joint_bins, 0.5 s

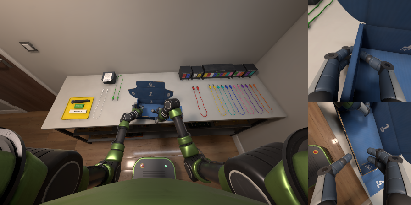R joints -17 0 105 30 -110 33, 475 -24 909, 43 28 -86, 89 -31 34, 36, tips 0 -27 145, 12 26 146, -12 26 146. L joints -3 -4 82 62 -39 36, 607 143 831, 83 6 -56, 4 -100 -4, 3, tips 0 7 142, 12 -13 147, -12 -13 146. Torso joints 704. Base. Head 0 58. Camera 101 0 1696, 53 0 -85, 0 -100 0

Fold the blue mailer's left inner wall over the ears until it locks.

127 125 109 124 146 116 40 128 134 127 128 124 128 128 124 128 128 128 128 128 128 128 1 128 128 128 128 128 128 128 128 128 128 128 128 128 128 128
